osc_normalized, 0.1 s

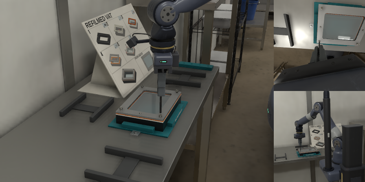R 473 297 990, 0 0 -100, 35 -94 0, 4. Base. Camera 220 1150 1382, 33 -85 -40, -94 -35 -1

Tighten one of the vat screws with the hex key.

[0.003, 0.001, 0.000, 0.000, 0.000, 0.326, 1.00, 0.000, 0.000, 0.000]
